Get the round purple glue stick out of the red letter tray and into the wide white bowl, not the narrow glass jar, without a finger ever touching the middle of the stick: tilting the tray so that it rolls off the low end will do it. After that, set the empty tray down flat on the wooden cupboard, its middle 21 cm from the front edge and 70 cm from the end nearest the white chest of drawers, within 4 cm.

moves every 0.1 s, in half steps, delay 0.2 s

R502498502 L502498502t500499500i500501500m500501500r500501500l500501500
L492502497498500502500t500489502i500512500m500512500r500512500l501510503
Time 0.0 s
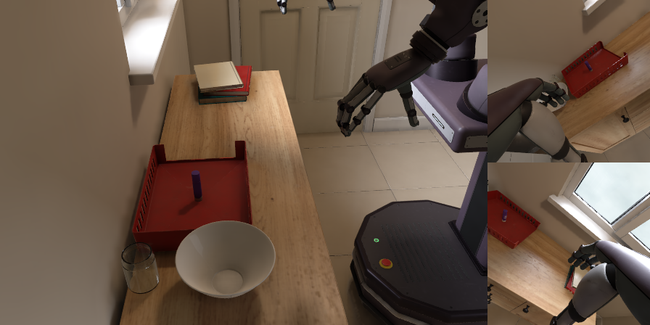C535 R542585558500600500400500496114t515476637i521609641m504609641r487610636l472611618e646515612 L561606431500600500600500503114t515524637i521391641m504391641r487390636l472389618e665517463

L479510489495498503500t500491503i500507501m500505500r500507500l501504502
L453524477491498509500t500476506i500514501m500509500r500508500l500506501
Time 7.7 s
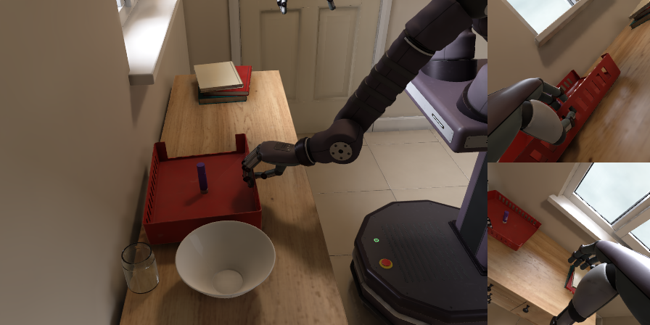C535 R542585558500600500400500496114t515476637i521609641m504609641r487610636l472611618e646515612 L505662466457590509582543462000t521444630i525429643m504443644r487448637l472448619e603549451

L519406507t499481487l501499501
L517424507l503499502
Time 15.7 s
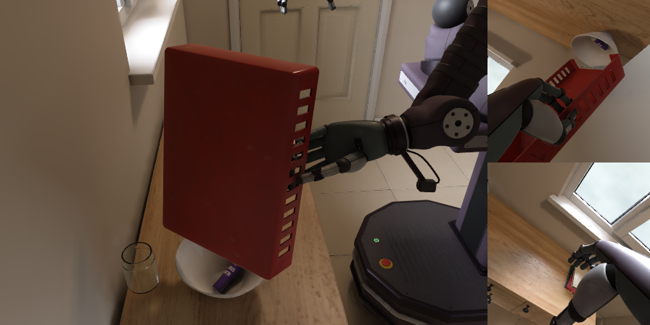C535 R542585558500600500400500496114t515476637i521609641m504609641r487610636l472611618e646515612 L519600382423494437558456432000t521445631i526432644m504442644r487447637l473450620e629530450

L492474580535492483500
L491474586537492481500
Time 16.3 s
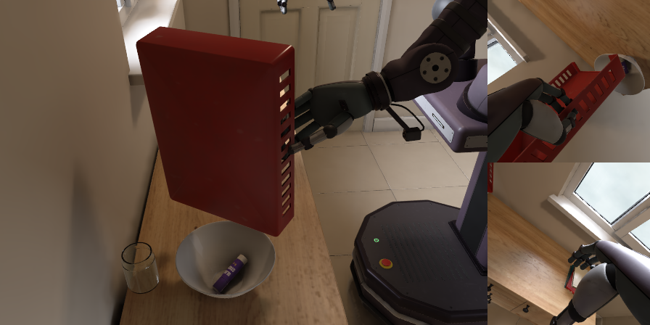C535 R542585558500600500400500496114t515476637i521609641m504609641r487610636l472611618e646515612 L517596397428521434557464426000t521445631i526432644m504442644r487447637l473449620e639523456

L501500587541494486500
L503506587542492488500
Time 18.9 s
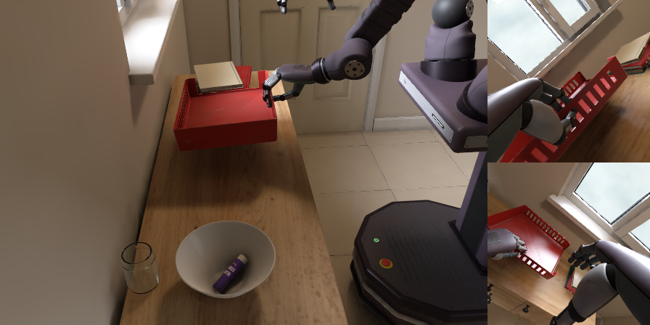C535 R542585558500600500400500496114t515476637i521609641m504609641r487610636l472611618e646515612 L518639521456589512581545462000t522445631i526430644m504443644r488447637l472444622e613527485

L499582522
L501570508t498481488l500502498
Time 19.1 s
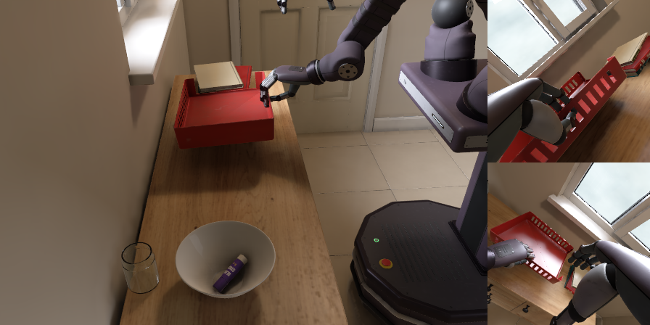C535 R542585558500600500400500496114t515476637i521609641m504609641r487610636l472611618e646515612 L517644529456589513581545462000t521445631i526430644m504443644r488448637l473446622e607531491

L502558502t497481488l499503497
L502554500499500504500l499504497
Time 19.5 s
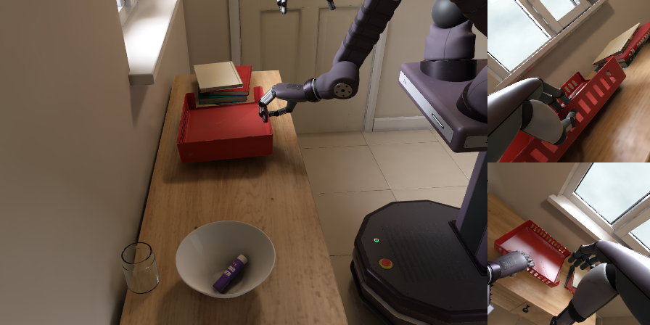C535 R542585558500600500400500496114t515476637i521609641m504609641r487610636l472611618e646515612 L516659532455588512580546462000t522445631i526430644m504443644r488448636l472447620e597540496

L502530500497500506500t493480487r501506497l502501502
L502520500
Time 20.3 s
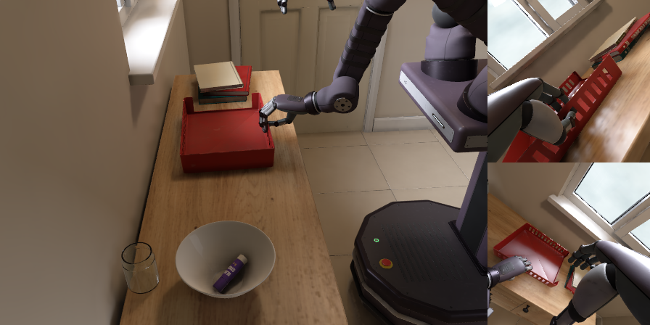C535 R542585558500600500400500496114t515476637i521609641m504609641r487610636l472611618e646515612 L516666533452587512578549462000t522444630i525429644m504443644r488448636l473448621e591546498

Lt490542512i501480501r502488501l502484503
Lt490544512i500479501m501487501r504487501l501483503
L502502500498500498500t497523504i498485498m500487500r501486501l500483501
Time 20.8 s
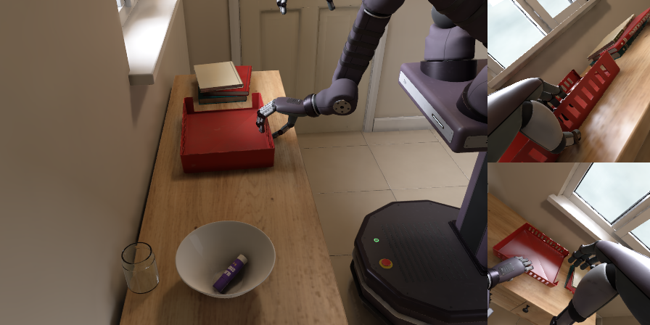C535 R542585558500600500400500497114t515476637i521609641m504609641r487610636l472611618e646515612 L515668532452587511579548461036t514473641i526412645m504432645r489438637l475435623e591548499

Lt508488496i499506499m500488498r498486499l499485498
Lt504490497i499504499m500491499r499487499l499489497
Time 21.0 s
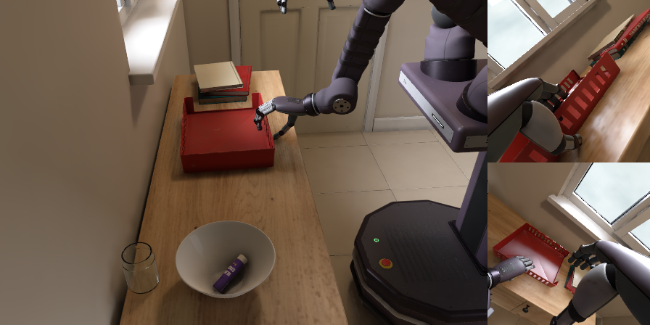C535 R542585558500600500400500497114t515476637i521609641m504609641r487610636l472611618e646515612 L515668533452587511579548461052t512480641i525404643m504422644r490427638l474422624e591547499

Lt499499501i498502499m500494499r499490499
Lt496503502i498500499m500498499
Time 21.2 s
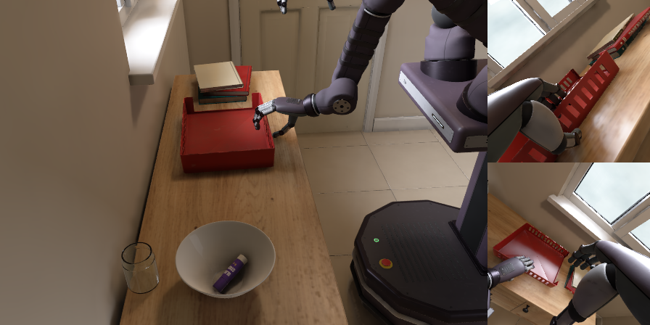C535 R542585558500600500400500496114t515476637i521609641m504609641r487610636l472611618e646515612 L516668533453588511579547461044t518470638i524407643m504415643r488418637l474412623e591547499

Lm500499499
Lm500499499
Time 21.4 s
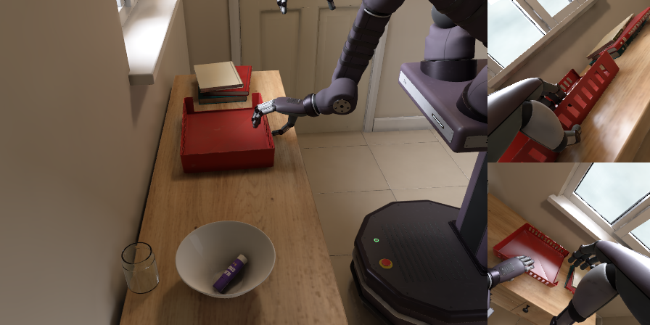C535 R542585558500600500400500496114t515476637i521609641m504609641r487610636l472611618e646515612 L516668532453588511579547461043t518467638i523409642m504410642r488410637l473406621e591547499

hold
hold
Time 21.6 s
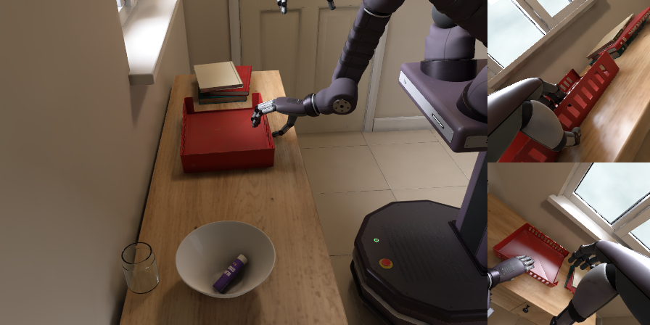C535 R542585558500600500400500496114t515476637i521609641m504609641r487610636l472611618e646515612 L516668532453588511579547461046t516471640i522409641m504409642r487408637l473405621e591547499

hold
L502500498
hold
L502502498
hold
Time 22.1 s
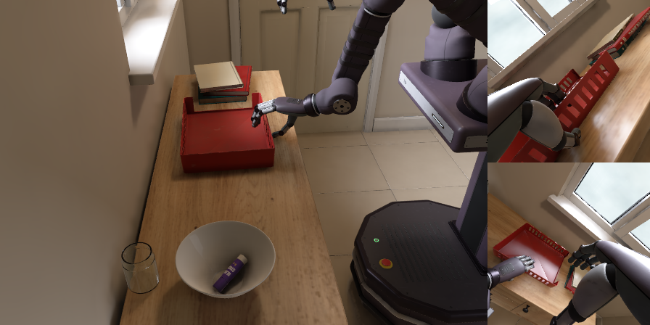C535 R542585558500600500400500496114t515476637i521609641m504609641r487610636l472611618e646515612 L516668532453588511579547461047t515471640i522409641m504408641r487408636l473405621e591547499

hold
hold
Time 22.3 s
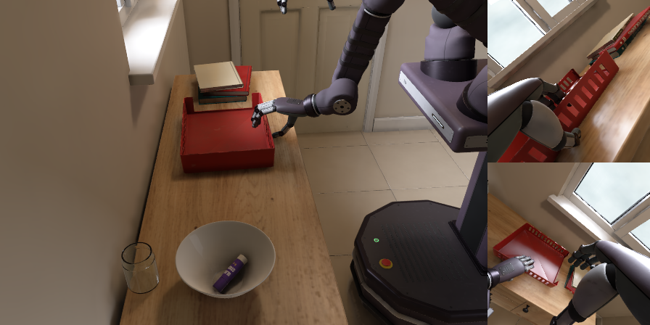C535 R542585558500600500400500496114t515476637i521609641m504609641r487610636l472611618e646515612 L516669532453588511579547461047t515471640i522409641m504408641r487408636l473405621e591548499

L502486498
L504472499
L506446499
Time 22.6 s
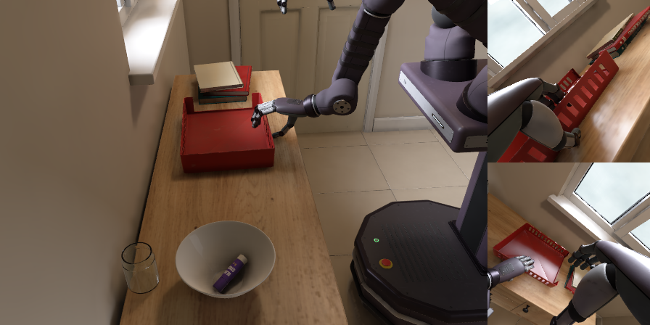C535 R542585558500600500400500496114t515476637i521609641m504609641r487610636l472611618e646515612 L516669532453588511579547461047t515471640i522409641m504408641r487408636l473405621e591548499

L512428502
L522414501
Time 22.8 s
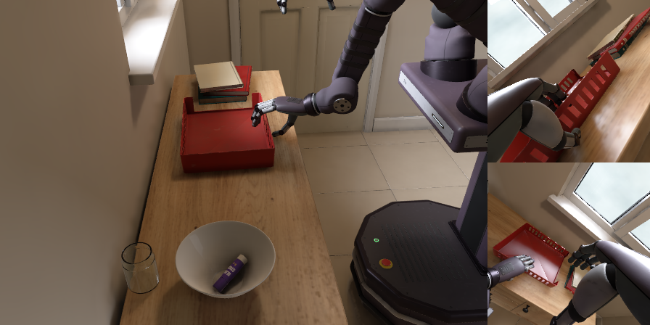C535 R542585558500600500400500496114t515476637i521609641m504609641r487610636l472611618e646515612 L516667532453588511579547461047t515471640i522409641m504408641r487408636l473405621e592546499

L534412501
L548416501
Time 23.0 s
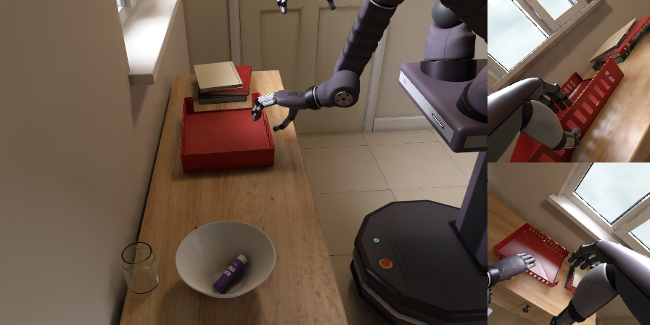C535 R542585558500600500400500496114t515476637i521609641m504609641r487610636l472611618e646515612 L516661532453587511579547461047t515471640i522409641m504408641r487408636l473405621e595542498

L556424502
L554440502
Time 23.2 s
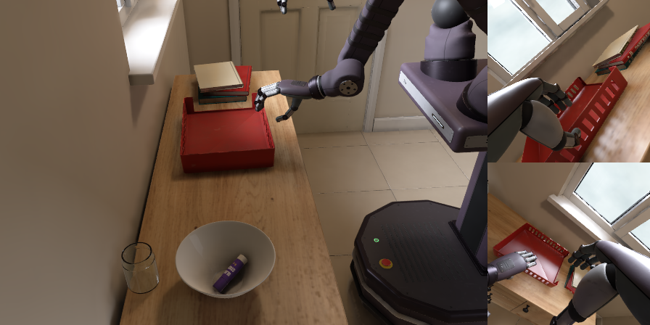C535 R542585558500600500400500496114t515476637i521609641m504609641r487610636l472611618e646515612 L519653532453587511579547461047t515471640i522409641m504408641r487408636l473405621e601535496

L542454502
L524474500
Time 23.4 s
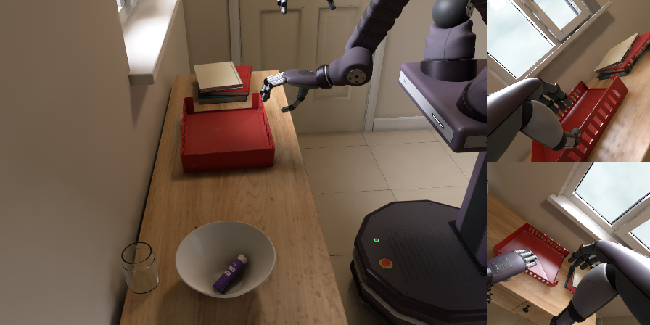C535 R542585558500600500400500496114t515476637i521609641m504609641r487610636l472611618e646515612 L523647532453587511579548461047t515471640i522409641m504408641r487408636l473405621e608530494

hold
L504496499
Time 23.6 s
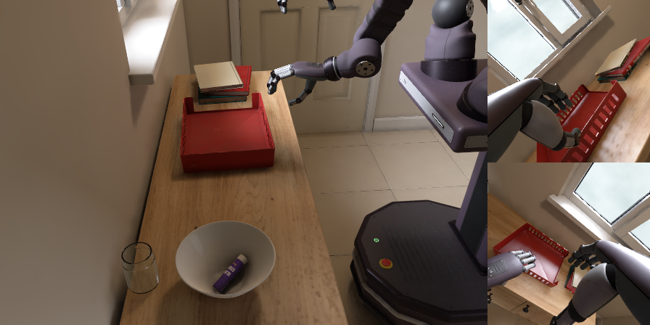C535 R542585558500600500400500496114t515476637i521609641m504609641r487610636l472611618e646515612 L528642533453587511579548461047t515471640i522409641m504408641r487408636l473405621e613526493

hold
hold
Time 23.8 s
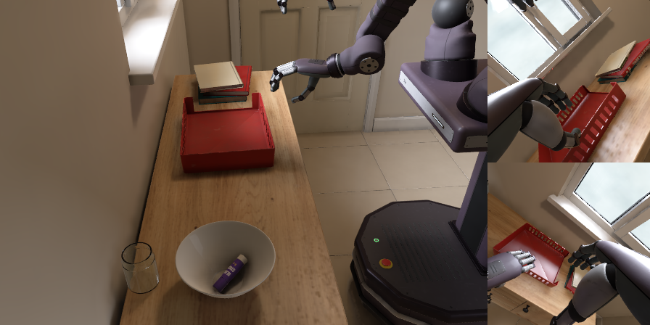C535 R542585558500600500400500496114t515476637i521609641m504609641r487610636l472611618e646515612 L529640533453587511579547461047t515471640i522409641m504408641r487408636l473405621e615525492

hold
hold
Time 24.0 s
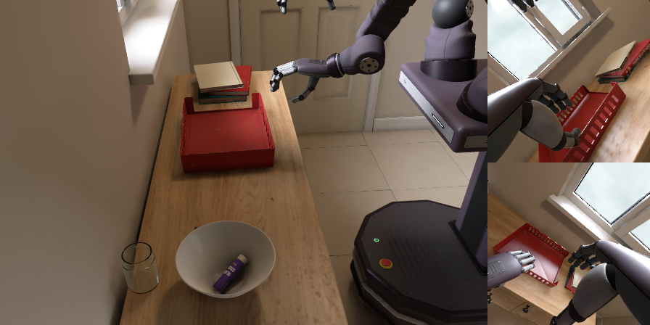C535 R542585558500600500400500496114t515476637i521609641m504609641r487610636l472611618e646515612 L530640533453588511579547461047t515471640i522409641m504408641r487408636l473405621e615525492

hold
hold
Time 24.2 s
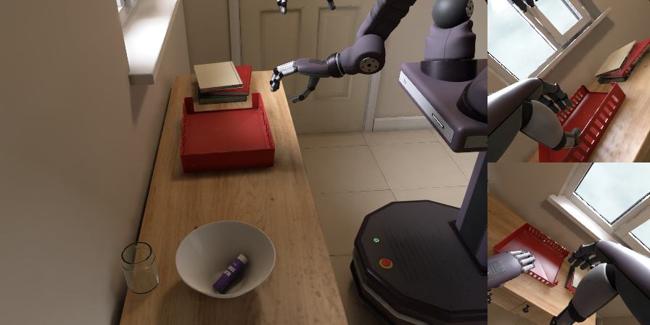C535 R542585558500600500400500496114t515476637i521609641m504609641r487610636l472611618e646515612 L530640533453588511579547461047t515471640i522409641m504408641r487408636l473405621e615525492

hold
hold
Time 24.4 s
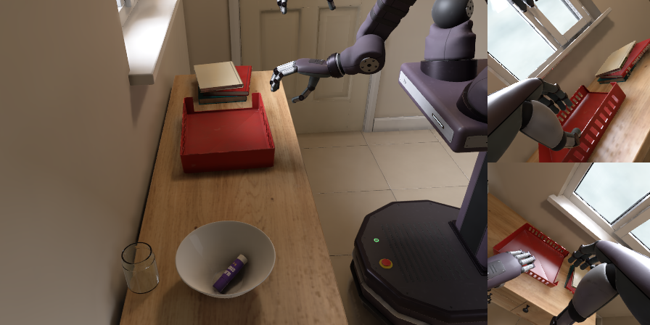C535 R542585558500600500400500496114t515476637i521609641m504609641r487610636l472611618e646515612 L530640533453588511579547461047t515471640i522409641m504408641r487408636l473405621e615525492

hold
hold
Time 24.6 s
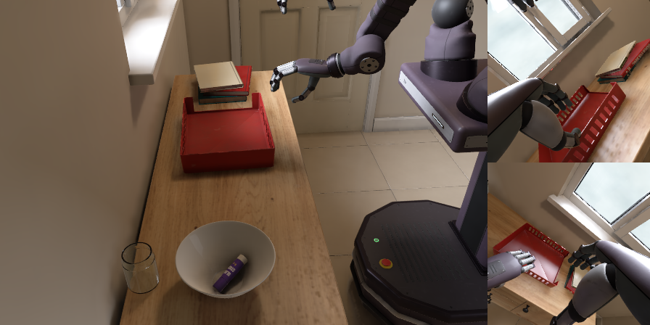C535 R542585558500600500400500496114t515476637i521609641m504609641r487610636l472611618e646515612 L530640533453588511579547461047t515471640i522409641m504408641r487408636l473405621e615525492

done
